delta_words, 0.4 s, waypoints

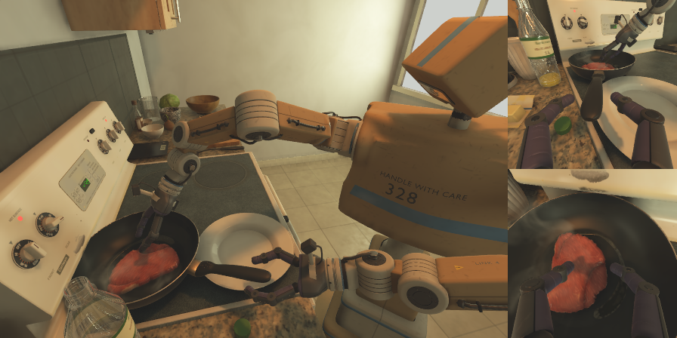R -303 492 471, -49 76 -43, -51 15 85, 55, tips 0 -36 146, 0 36 147. L -1 461 339, -95 24 18, 18 0 98, 55, tips 0 36 146, 0 -36 146. Camera 552, 0 51 86, 100 1 0

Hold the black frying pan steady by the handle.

R left 1 down 2 near 1 open 1t500500500i500500500 L right 0 close 16t500488500i500512500
